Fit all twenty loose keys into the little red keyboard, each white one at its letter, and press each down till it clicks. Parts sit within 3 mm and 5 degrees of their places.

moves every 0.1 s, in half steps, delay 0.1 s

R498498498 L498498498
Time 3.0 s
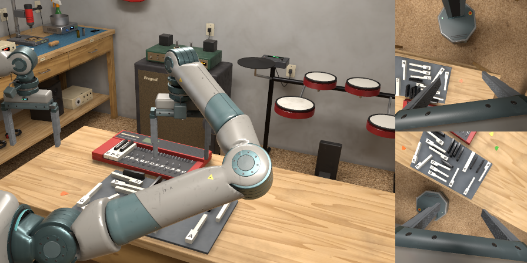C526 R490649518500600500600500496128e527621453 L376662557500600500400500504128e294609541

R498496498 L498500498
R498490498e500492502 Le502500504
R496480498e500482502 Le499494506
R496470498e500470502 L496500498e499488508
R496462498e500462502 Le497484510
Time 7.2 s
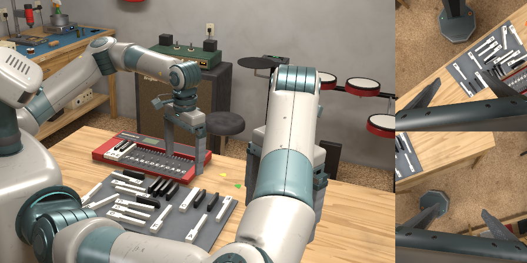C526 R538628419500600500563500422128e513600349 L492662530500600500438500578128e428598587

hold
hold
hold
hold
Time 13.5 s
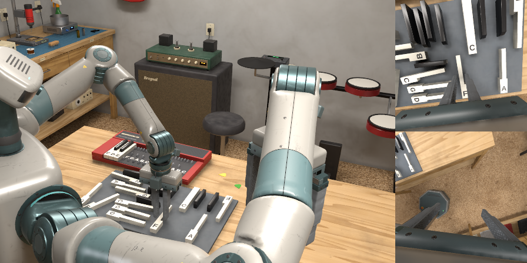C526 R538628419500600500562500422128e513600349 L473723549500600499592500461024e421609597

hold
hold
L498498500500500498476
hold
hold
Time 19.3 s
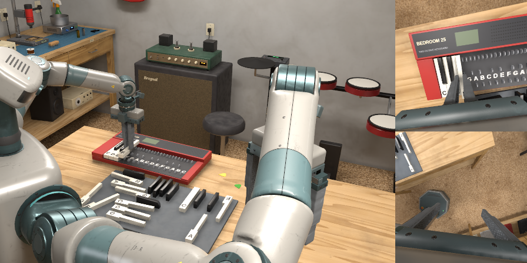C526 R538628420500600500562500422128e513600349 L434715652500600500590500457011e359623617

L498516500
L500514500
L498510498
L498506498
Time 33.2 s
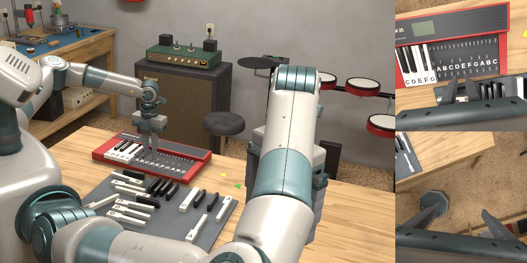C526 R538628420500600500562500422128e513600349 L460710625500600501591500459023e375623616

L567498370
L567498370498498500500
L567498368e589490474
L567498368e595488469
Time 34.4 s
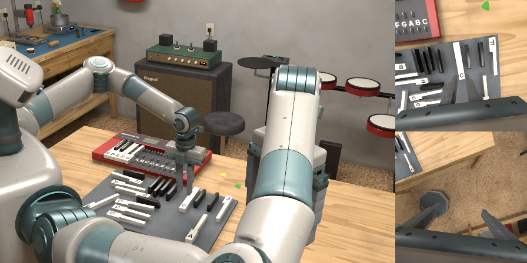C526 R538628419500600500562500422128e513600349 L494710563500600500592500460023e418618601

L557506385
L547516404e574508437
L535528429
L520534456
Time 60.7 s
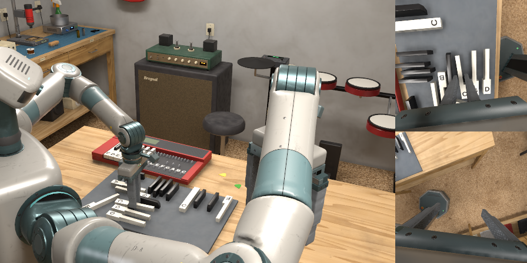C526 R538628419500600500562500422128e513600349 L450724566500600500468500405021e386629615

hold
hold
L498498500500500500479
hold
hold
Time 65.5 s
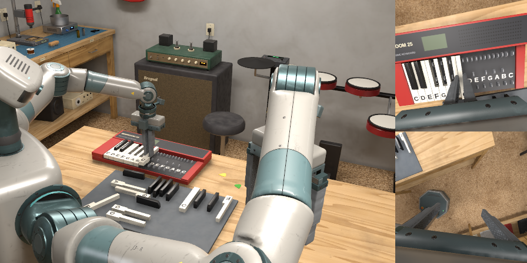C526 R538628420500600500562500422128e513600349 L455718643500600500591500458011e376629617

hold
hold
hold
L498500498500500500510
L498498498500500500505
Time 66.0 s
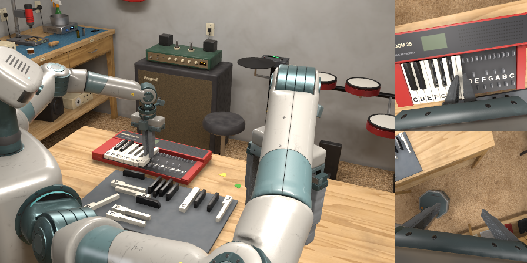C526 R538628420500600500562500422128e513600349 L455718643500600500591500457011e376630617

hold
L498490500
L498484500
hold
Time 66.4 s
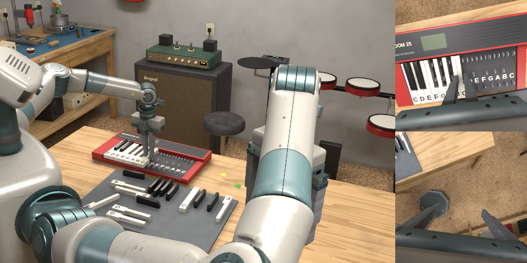C526 R538628420500600500562500422128e513600349 L455718643500600500591500457016e376629617

hold
hold
L498498500500500500484
hold
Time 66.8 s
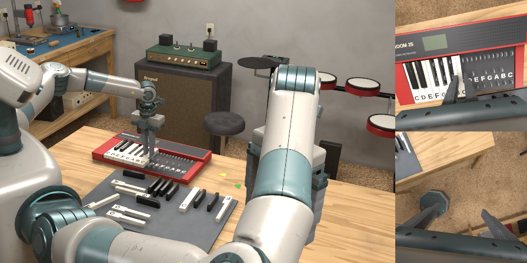C526 R538628420500600500562500422128e513600349 L455717643500600500591500457016e376629617

hold
hold
L498500498
L498510498
L498522498
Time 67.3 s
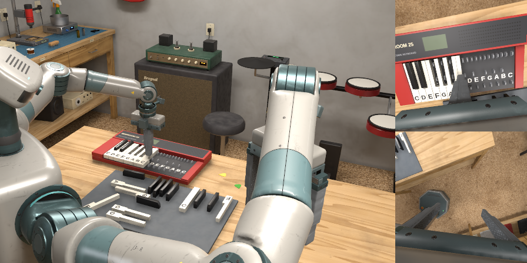C526 R538628420500600500562500422128e513600349 L455717643500600500591500458000e376629617

L498528500
L498528500
L498528500
hold
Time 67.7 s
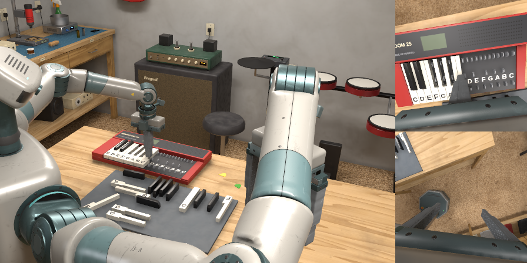C526 R538628419500600500562500422128e513600349 L455718643501600500591500458000e376630617

hold
hold
L496506500
L496488500
L496472500e498482500
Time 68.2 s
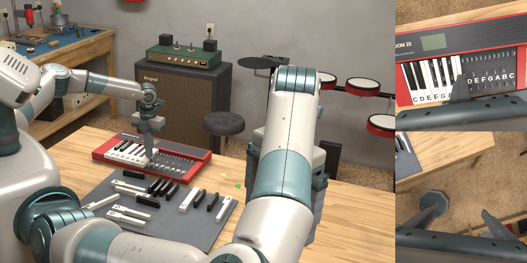C526 R538628419500600500562500422128e513600349 L455718643500600500591500457000e377630617

L496458498500500498524
L496452484500506498500
L493460465500516500500
L492474433500532500500
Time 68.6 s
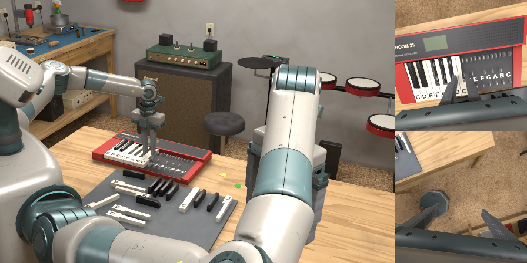C526 R538628420500600500562500422128e513600349 L455714642500600500590500457024e375627617

L493484405500546500500
L490492376500558500500
L489494358500566500500
L488496348500570500500e500486498
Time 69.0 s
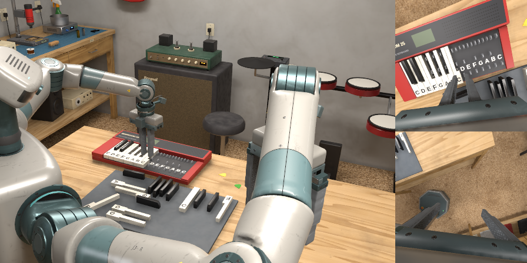C526 R538628420500600500562500422128e513600349 L454711630500600500579500439024e372625617

L488498346498572500500
L489498344498572502500
L487500346498572502500
L487498346498572502500
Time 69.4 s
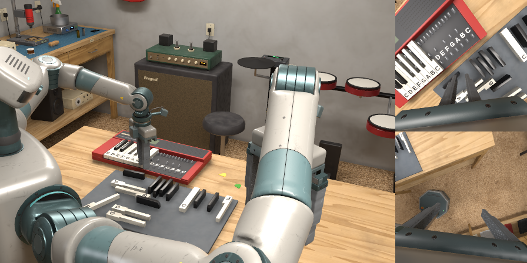C526 R538628419500600500562500422128e513600349 L454710606501600501550501414024e371623617

L487498344498572500500e549494493
L487498344498572500500e559490490
L489498344498572500500e574488485
L487500346498572502500e584490482
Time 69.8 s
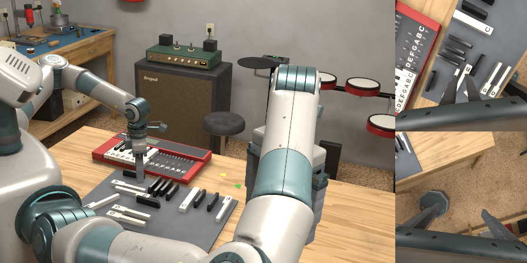C526 R538628420500600500562500422128e513600349 L452710582500600501513501401024e378621616

L488500348498572502500e595492477
L487506358498560500500e597494471
L490512374498548500500e593506473
L491522403498530500500e579514475
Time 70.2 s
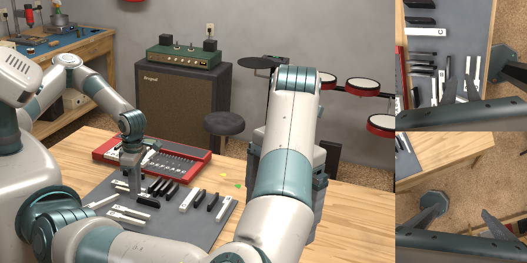C526 R538628419500600500562500422128e513600349 L451711558500600501475501403024e392619613

L492530431498518500500e560524482
L494536459e542526486
L496532482498504500500
L497522494
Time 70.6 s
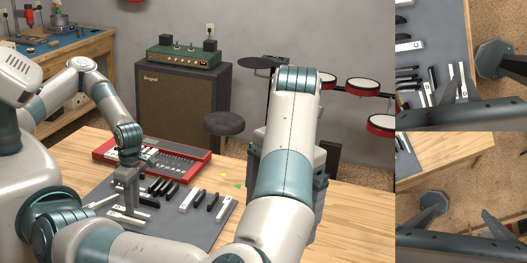C526 R538628419500600500562500422128e513600349 L451715544500600501462501408024e403622609

hold
hold
hold
hold
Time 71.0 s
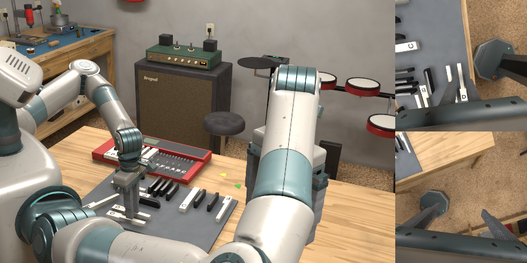C526 R538628419500600500562500422128e513600349 L451718544500600500461500408024e404624609

hold
hold
L496500502
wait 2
L496510502
L496522504
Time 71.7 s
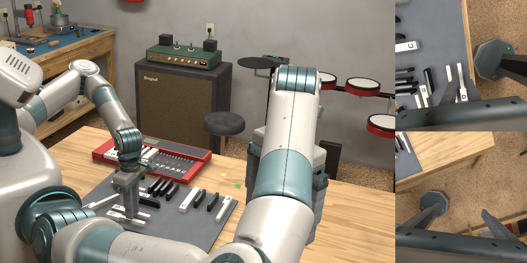C526 R538628419500600500562500422128e513600349 L451718544500600500461500408024e404624609

L496534504
L496536502
L496530500
L498522500
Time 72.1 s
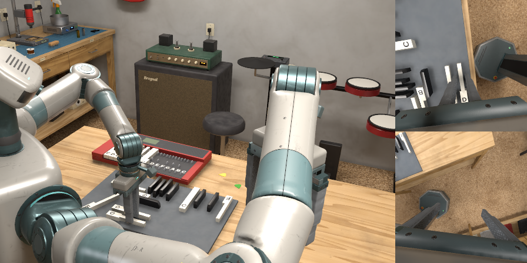C526 R538628420500600500562500422128e513600349 L450723544500600500461500408024e404627610

hold
L498506500
L498502502
hold
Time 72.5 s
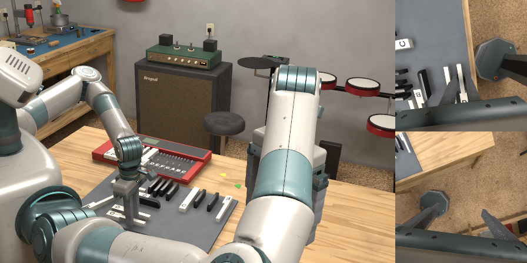C526 R538628419500600500562500422128e513600349 L450725544500600500461500408024e404630610

hold
L498500500500500500476
hold
hold
hold
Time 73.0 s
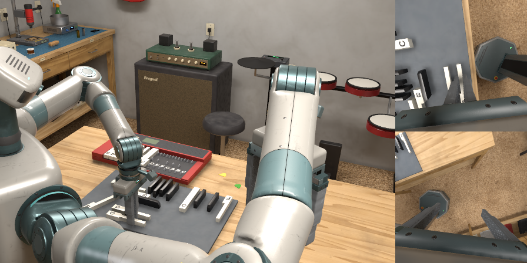C526 R538628419500600500562500422128e513600349 L450725544500600500461500408011e404630610

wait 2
L496466500
L498436502e488452501
L499420514500494498500e476440502
L501428530500486500500
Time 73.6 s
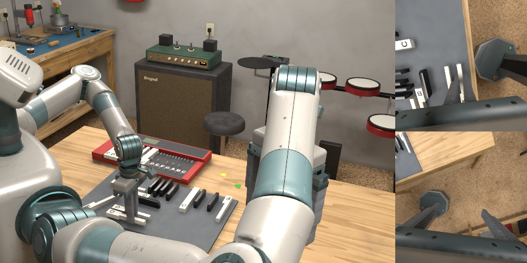C526 R538628420500600500562500422128e513600349 L450722544500600500461500408011e404627610

L504446559500472500500
L510462587500460500500
L515478614500448500500
L516490628500442500500
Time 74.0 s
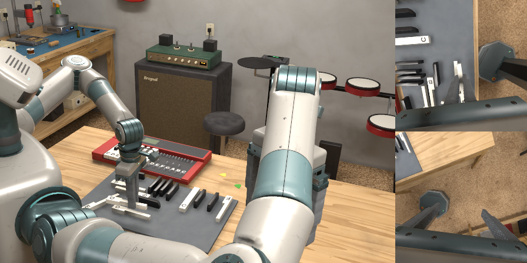C526 R538628419500600500562500422128e513600349 L451712551500600500472500404011e396620612

L517496636500438500500e428504519
L517498638502436500500
L519498640502436500500
L519498640502436500500
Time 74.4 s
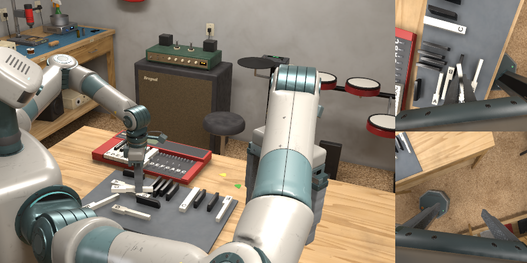C526 R538628420500600500562500422128e513600349 L454711572500600499505499400011e384621615

L519500640502436500500
L519500640502436498500
L517500638502436498500
L517498638502436498500e496506502
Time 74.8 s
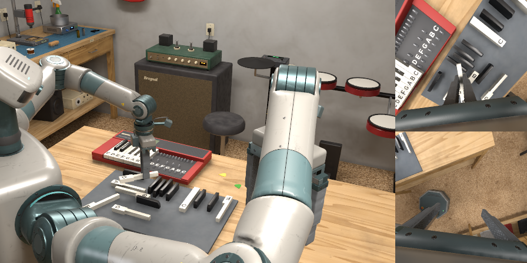C526 R538628420500600500562500422128e513600349 L457711594500600499539499408011e377623616

L517498638502436500500e508502499
L519498638502436500500
L521498641502436500500
L519498636502438500500
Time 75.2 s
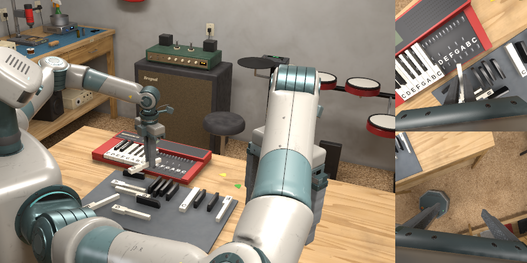C526 R538628420500600500562500422128e513601349 L460711616500600499568499427011e377624616

L516502628502448500500
L515504612502460498500
L512512588502474498500
L508516561502484498500
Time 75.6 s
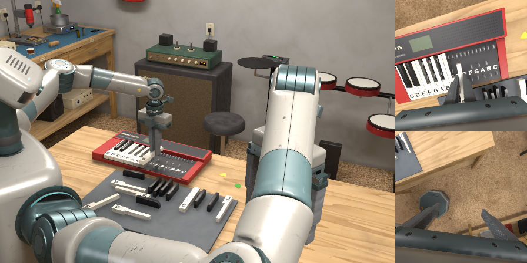C526 R538628420500600500562500422128e513601349 L462711637500600499587500451011e382626616

L505520535
L500518516
hold
hold
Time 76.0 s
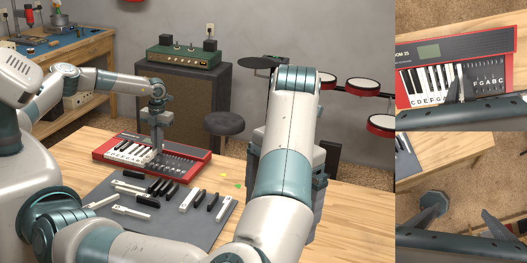C526 R538628420500600500562500422128e513601349 L463714645500600499590500457011e385629616

hold
L498500498
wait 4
L500498498
hold
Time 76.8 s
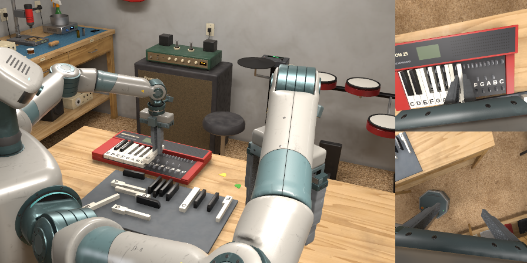C526 R538628420500600500562500422128e513601349 L463715645500600500590500457011e385629616

hold
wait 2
L498504500
L498510500
L498518500
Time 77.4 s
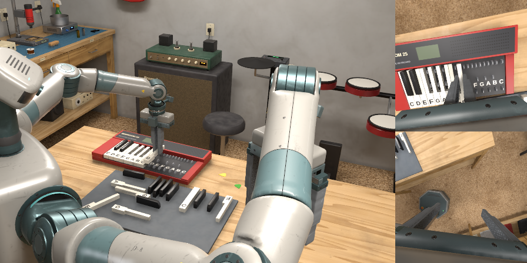C526 R538628420500600500562500422128e513601349 L464715645500600500590500457011e385629616

L498522498
L498524498
L498524498
L498526500
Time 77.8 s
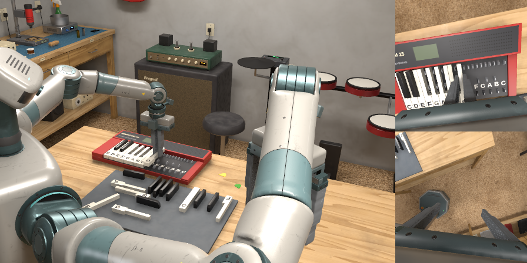C526 R538628420500600500562500422128e513601349 L464719645500600500590500457011e386631616

L498528500
L498526498
L498526498
hold
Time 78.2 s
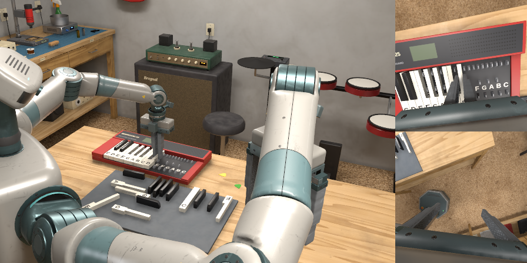C526 R538628419500600500562500422128e513600349 L464721645500600499590499457011e387633615

L498522498
L498508498
L498494498
L498492498
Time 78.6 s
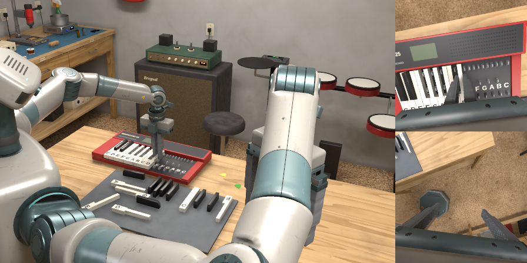C526 R538628419500600500563500422128e513600349 L464722645500600500590500457011e387633615

L498490498
hold
hold
hold
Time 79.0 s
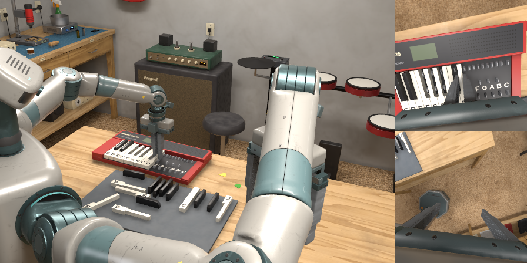C526 R538628420500600500562500422128e513601349 L464722645500600500590500457011e386633616

hold
L500490498500500500510
L500490498500500500505
L498492498
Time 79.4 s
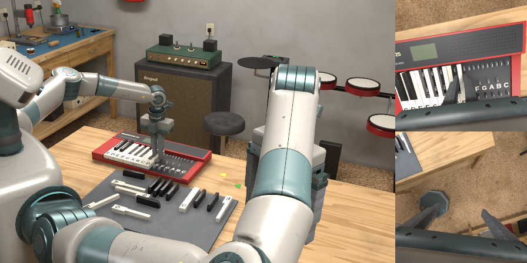C526 R538628420500600500562500422128e513601349 L464721645501600501590500457021e386632616

hold
hold
hold
hold
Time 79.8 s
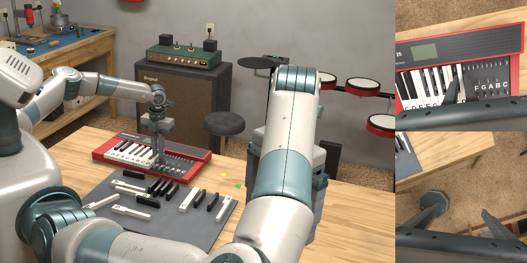C526 R538628420500600500562500422128e513601349 L464721645500600500590500457016e386632616

hold
L498484498
L498460500e504480498
L495444493500500500507e498470500
L488444483500502500500e486466501
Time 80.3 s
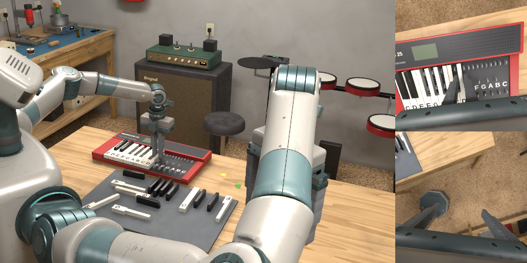C526 R538628420500600500562500422128e513601349 L464719645500600500590500457016e386631616

L474458457498506500500
L460472432498510500500
L447482407498514500500
L436488389500518500500
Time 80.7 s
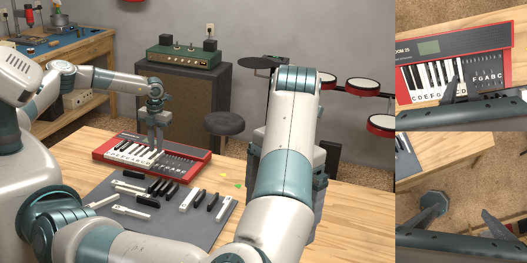C526 R538628420500600500562500422128e513600349 L461712640500600500589500455023e381626616

L429494379500520500500
L428496373500520500500e431488504
L426498370498520502500e438492502
L426500370498520502500e444492501
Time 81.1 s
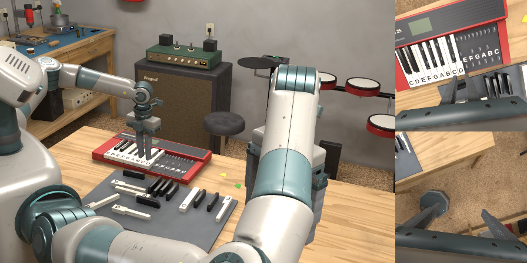C526 R538628420500600500562500422128e513600349 L452710622501600501585500447023e368624617

L426500372498520502500e454496500
L426500372498522502500e458498500
L426498370498522502500e468500499
L426498370498520502500e474500500
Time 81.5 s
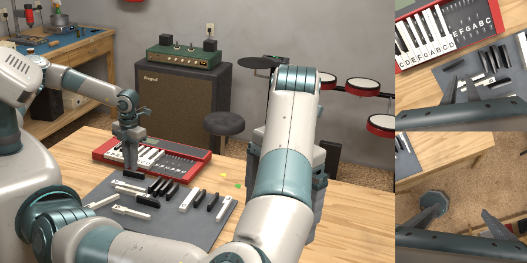C526 R538628420500600500562500422128e513600349 L441710602501600501578500438023e359623617

L429502377498518502500e482502500
L434508387498514500500e492504499
L447518407498512500500
L458528430
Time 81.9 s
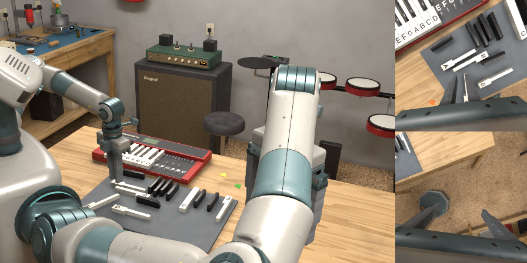C526 R538628420500600500562500422128e513600349 L430711582500600501571500430023e355623617

L472534453
L484536474498502502500
L493528489
hold
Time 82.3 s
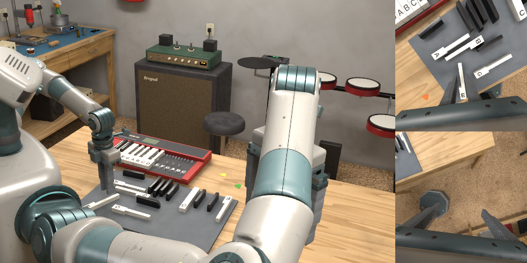C526 R538628420500600500562500422128e513600349 L425715573501600501569500428023e356625617

hold
hold
hold
L498512500
L498524500
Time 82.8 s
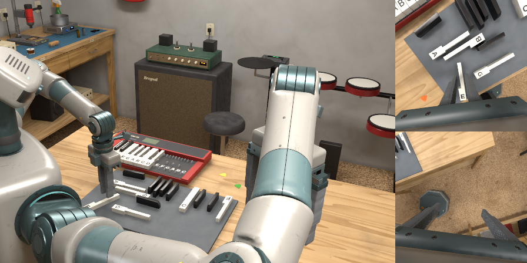C526 R538628420500600500562500422128e513600349 L425718572500600500569500427023e357627617

L498534500
L498536500
L498528500
L498522500
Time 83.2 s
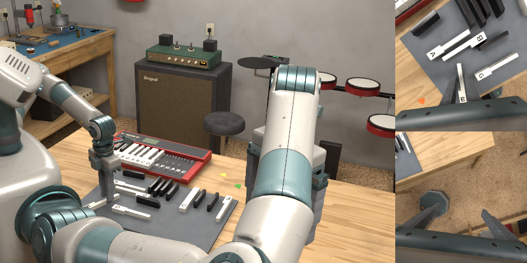C526 R538628420500600500562500422128e513600349 L425722572500600500569500427023e358629618

Le506500501
L498506500
hold
hold
